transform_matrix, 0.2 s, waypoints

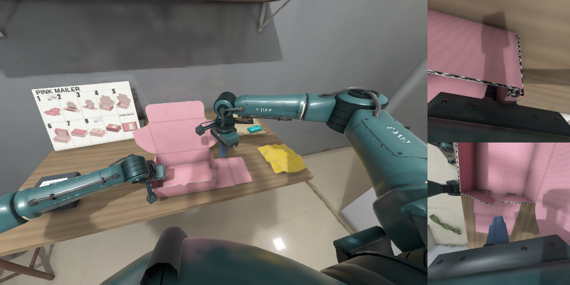R 482 -152 112, 1 0 -100, 96 28 1, 0. L 504 119 25, 51 -4 -86, 7 100 0, 9. Base. Head -14 41. Camera 106 -21 516, 73 -18 -66, -25 -97 0
right matrix: -0.284 0.959 0.005 0.482 0.959 0.284 0.004 -0.152 0.002 0.006 -1.000 0.112; gripper: 0.000
left matrix: -0.858 0.072 0.508 0.504 0.062 0.997 -0.037 0.119 -0.510 0.000 -0.860 0.025; gripper: 0.009
base: 0.000 0.000 0.000
head: -0.249 0.720

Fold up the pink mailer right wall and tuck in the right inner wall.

right matrix: -0.535 0.845 0.004 0.486 0.845 0.535 -0.004 -0.178 -0.006 0.001 -1.000 0.111; gripper: 0.004
left matrix: -0.849 0.071 0.524 0.505 0.059 0.997 -0.040 0.120 -0.525 -0.003 -0.851 0.000
head: -0.247 0.721
